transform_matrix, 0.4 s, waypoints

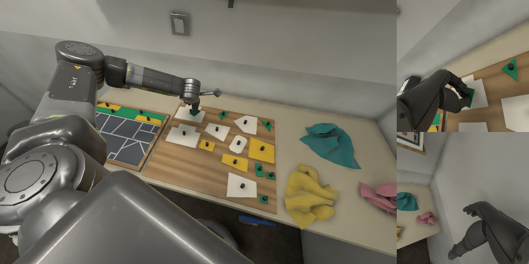R 350 -465 622, 0 0 -100, 87 -50 0, 96, tips 15 -12 123, 21 106 124, 4 106 125, -13 107 122, -28 104 102. L 507 355 73, 1 1 -100, -82 -57 -1, 5, tips 15 -35 124, 24 -54 125, 6 -55 126, -10 -41 57, -21 -40 52. Base. Head 33 52. Camera 56 40 602, 51 34 -79, 55 -84 0
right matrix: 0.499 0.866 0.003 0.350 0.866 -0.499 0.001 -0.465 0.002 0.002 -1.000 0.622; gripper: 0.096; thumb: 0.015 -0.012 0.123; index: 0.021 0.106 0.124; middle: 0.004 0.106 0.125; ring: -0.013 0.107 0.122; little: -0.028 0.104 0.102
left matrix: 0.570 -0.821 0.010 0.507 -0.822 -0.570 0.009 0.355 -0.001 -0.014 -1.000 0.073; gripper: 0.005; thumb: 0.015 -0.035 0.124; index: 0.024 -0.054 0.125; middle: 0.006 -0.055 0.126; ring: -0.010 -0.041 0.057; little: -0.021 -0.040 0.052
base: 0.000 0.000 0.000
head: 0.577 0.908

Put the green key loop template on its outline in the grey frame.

right matrix: 0.499 0.866 0.004 0.349 0.866 -0.499 0.000 -0.464 0.002 0.004 -1.000 0.622
left matrix: 0.783 -0.622 0.013 0.407 -0.622 -0.783 0.023 0.428 -0.004 -0.027 -1.000 0.072; gripper: 0.000; thumb: 0.016 -0.048 0.120; index: 0.023 -0.047 0.123; middle: 0.006 -0.048 0.122; little: -0.021 -0.041 0.052
